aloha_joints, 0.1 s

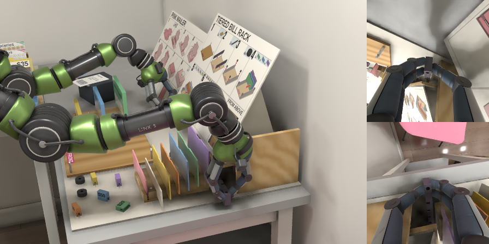R joints 13 40 62 9 -72 170, 722 -347 42, -14 6 -99, -99 4 14, 7, tips 0 -13 144, 12 12 146, -12 11 146. L joints 5 27 81 17 -63 -149, 719 164 62, 15 -59 -80, 92 38 -10, 7, tips 0 13 144, 12 -11 146, -12 -11 146. Torso joints 556. Base. Camera 352 -1324 691, 25 88 -41, 95 -29 -5
[0.089, 0.463, 1.421, 0.305, -1.105, -2.596, 0.06, 0.000, 0.013, 0.144, 0.012, -0.011, 0.146, -0.012, -0.011, 0.146, 0.224, 0.705, 1.088, 0.149, -1.249, 2.970, 0.06, 0.000, -0.013, 0.144, 0.012, 0.012, 0.146, -0.012, 0.011, 0.146, 0.556, 0.000, 0.000, 0.000]

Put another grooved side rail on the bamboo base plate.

[0.090, 0.462, 1.423, 0.309, -1.104, -2.596, 0.00, 0.000, -0.020, 0.124, 0.012, 0.015, 0.133, -0.012, 0.019, 0.128, 0.269, 0.736, 1.037, 0.180, -1.238, 2.912, 0.00, 0.000, 0.019, 0.126, 0.012, -0.016, 0.130, -0.012, -0.018, 0.127, 0.556, 0.000, 0.000, 0.000]
